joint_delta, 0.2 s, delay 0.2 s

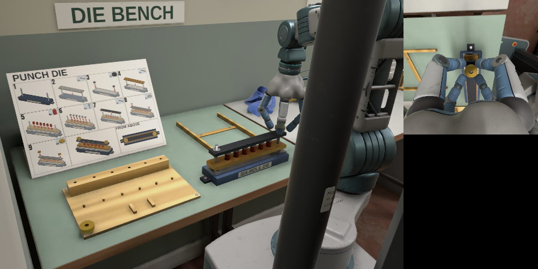R joints 61 -55 -5 119 -1 66 -148, 429 -174 109, 0 0 -100, -80 60 0, 35, tips 0 -27 157, 27 0 157, 0 27 157, -27 0 157. Torso joints 498. Base. Camera -296 411 514, 81 -37 -44, -40 -92 4

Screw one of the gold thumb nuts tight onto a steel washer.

R499502498502500499513494t500504500i496500500m500495500r504500500 B500500500
